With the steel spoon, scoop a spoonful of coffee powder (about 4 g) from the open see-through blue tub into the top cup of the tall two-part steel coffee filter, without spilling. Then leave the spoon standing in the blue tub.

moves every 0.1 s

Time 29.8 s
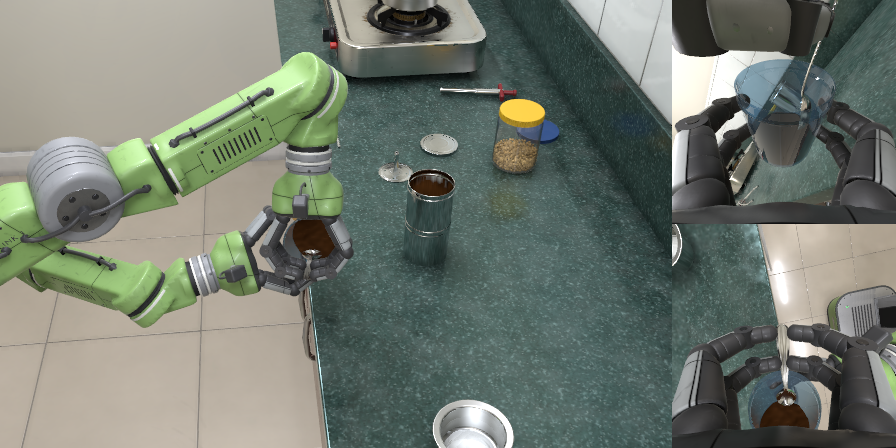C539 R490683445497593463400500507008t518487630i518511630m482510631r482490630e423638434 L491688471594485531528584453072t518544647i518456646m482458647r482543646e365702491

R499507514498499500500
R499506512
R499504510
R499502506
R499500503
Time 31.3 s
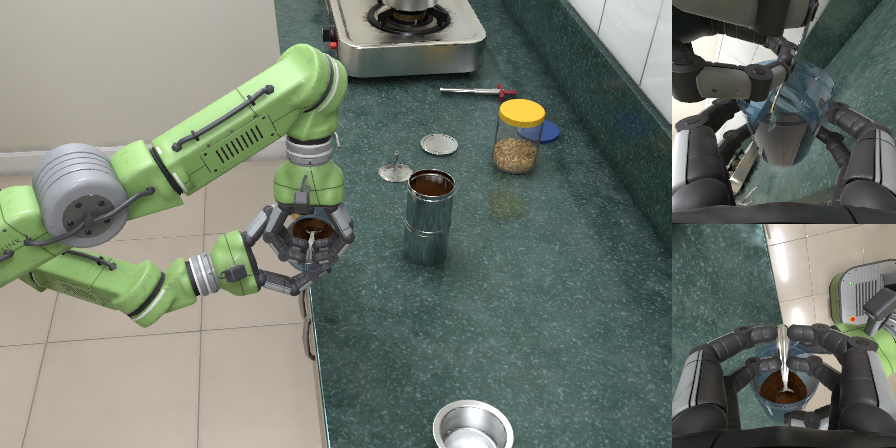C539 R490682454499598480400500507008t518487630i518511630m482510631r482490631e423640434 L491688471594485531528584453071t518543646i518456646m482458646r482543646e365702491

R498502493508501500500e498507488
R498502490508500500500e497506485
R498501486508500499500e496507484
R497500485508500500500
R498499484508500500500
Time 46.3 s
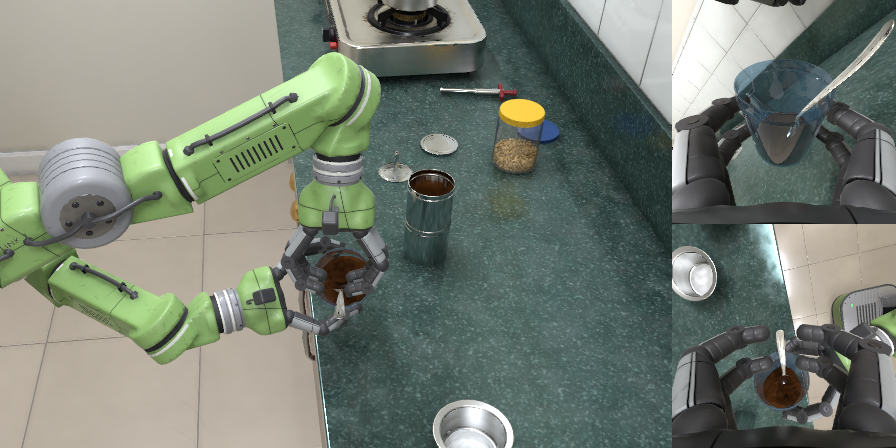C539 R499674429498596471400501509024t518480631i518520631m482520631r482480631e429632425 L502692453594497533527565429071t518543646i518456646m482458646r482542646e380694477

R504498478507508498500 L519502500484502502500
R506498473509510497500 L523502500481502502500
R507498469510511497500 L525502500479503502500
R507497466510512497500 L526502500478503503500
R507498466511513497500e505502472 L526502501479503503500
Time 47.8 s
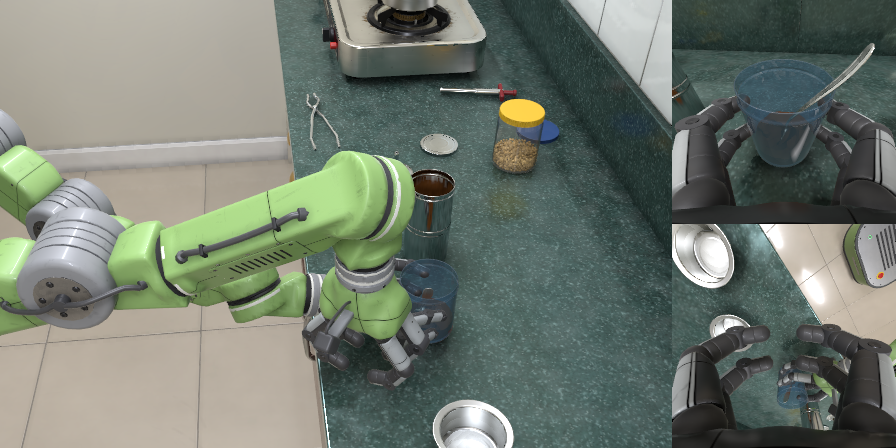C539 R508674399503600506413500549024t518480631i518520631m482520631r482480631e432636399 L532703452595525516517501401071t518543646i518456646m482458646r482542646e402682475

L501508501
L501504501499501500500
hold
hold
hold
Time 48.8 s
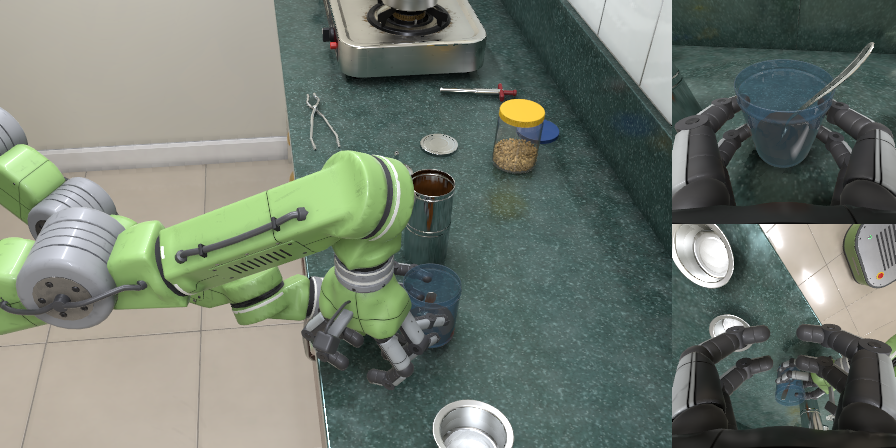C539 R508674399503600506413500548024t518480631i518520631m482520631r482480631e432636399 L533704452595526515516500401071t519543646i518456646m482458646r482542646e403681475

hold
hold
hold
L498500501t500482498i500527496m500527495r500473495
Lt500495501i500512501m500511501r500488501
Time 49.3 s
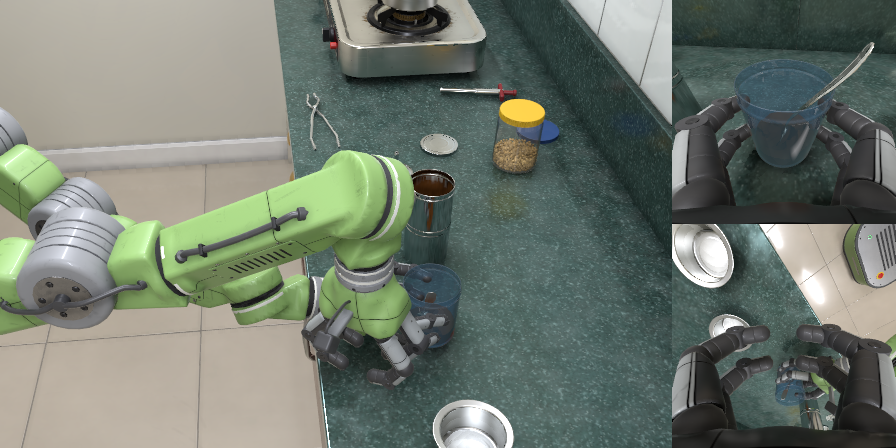C539 R508674399503600506413500548024t518480631i518520631m482520631r482480631e432636399 L533704452595526515516500401072t519543647i518456647m482458647r482542646e403681475

Lt500512502i500490502m500488502r500511502
L498499501t500519500i500479500m500478500r500522500
L497499501t500522498i500478498m500475498r500524498
L497497500t500513498i500486498m500486498r500515498
L494497500t500504499i500496499r500505499
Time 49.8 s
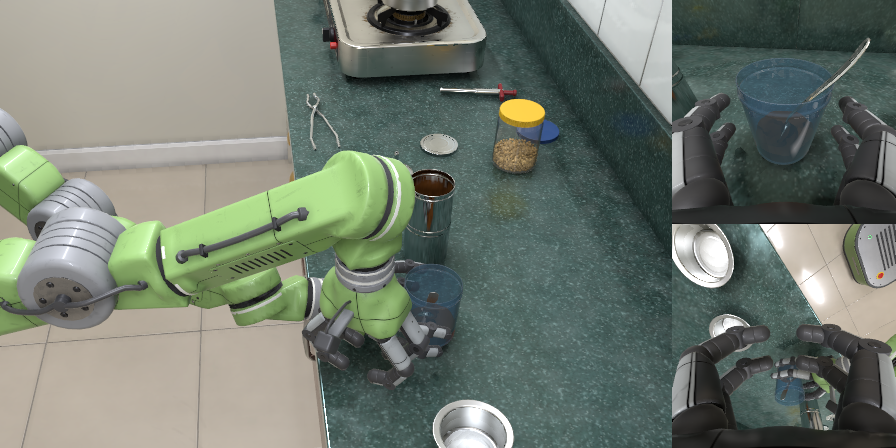C539 R508674399503600506413500548024t518480631i518520631m482520631r482480631e432636399 L532704452595526515516500401117t519566646i518434647m482434647r482566646e402682475

L490496499
L485496499m500501500
L482495498
L479495497
L478494497
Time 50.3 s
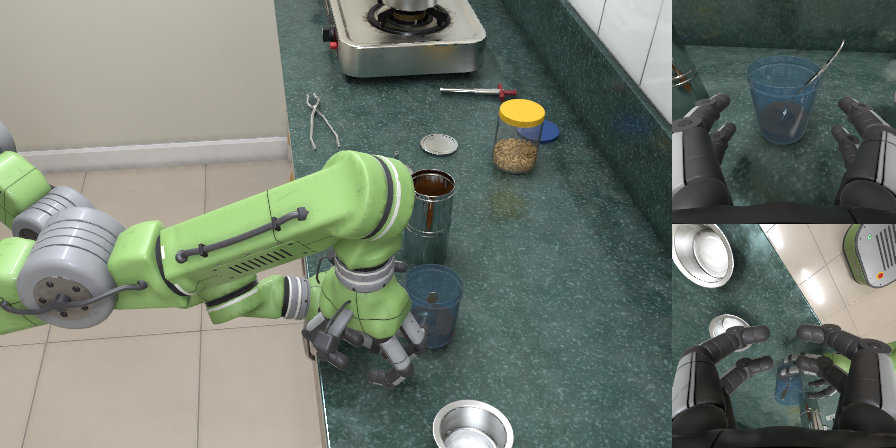C539 R508674399503600506413500548024t518480631i518520631m482520631r482480631e432636399 L523702450595526515515500401115t519566646i518435647m482435647r482566646e395686476

L478493498
L477492499500499500500
L475489501
L473486503
L473485504
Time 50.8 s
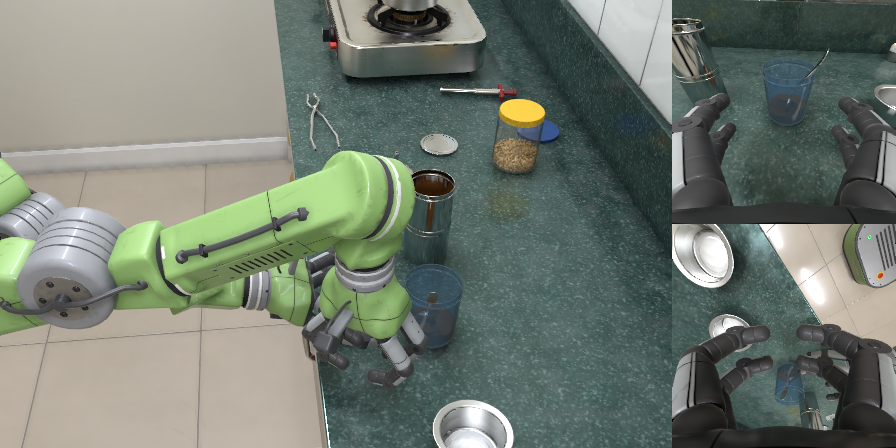C539 R508674399503600506413500548024t518480631i518520631m482520631r482480631e432636399 L510697450595526515516500401115t519566646i518435647m482435647r482566646e385691479

L474485505
L477486505
L482489503
L490494502
hold
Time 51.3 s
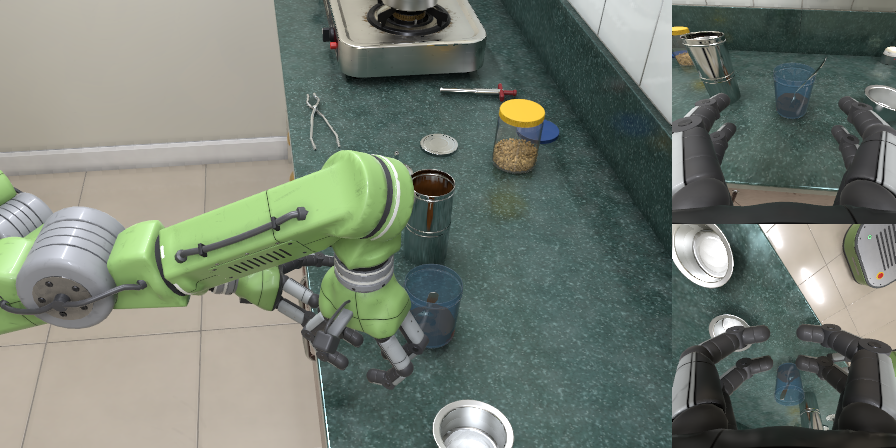C539 R508674399503600506413500548024t518480631i518520631m482520631r482480631e432636399 L501692452595526515516500401115t519566646i518435647m482435647r482566646e377694482

hold
hold
hold
hold
hold
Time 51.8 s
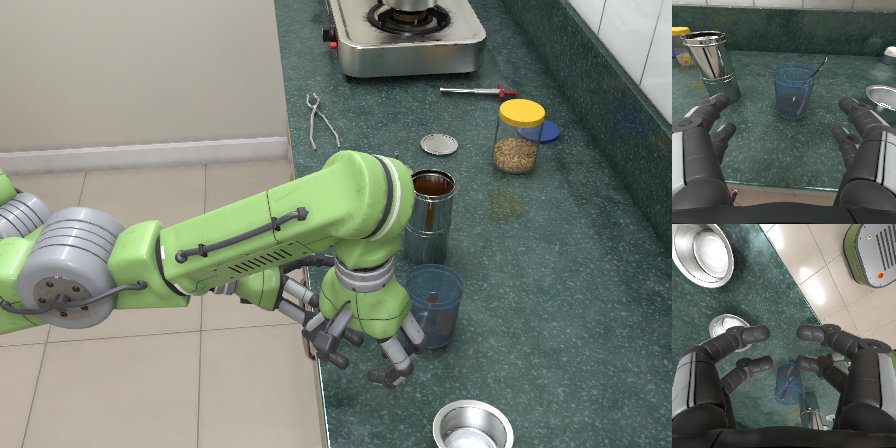C539 R508674399503600506413500548024t518480631i518520631m482520631r482480631e432636399 L501692452595526516516500401115t519566646i518435647m482435647r482566646e377693482

hold
hold
hold
hold
hold
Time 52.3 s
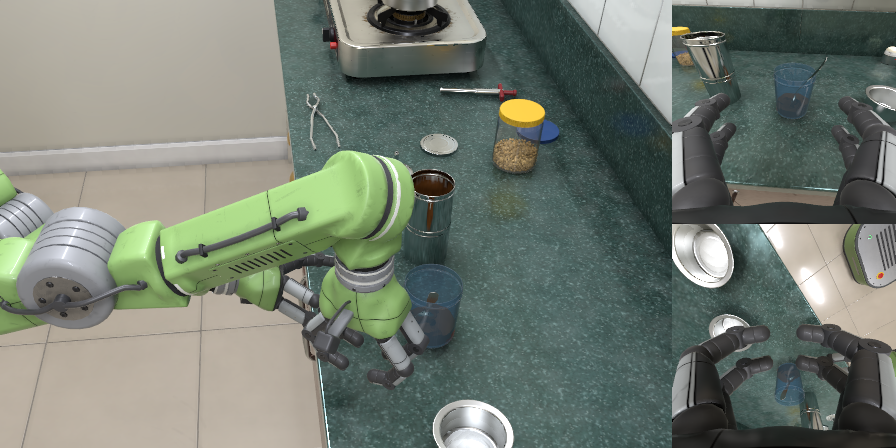C539 R508674399503600506413500548024t518480631i518520631m482520631r482480631e432636399 L501692452595526516516500401115t519566646i518435647m482435647r482566646e377693482

hold
hold
hold
hold
hold
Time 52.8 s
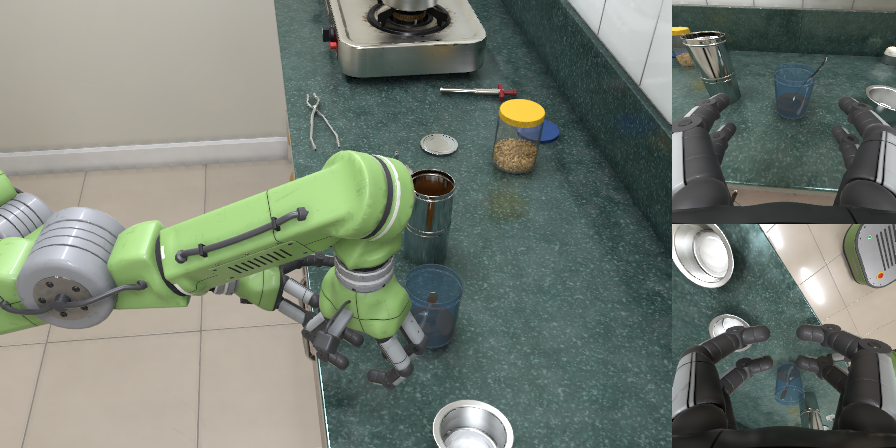C539 R508674399503600506413500548024t518480631i518520631m482520631r482480631e432636399 L501692452595526516516500401115t519566646i518435647m482435647r482566646e377693482

done
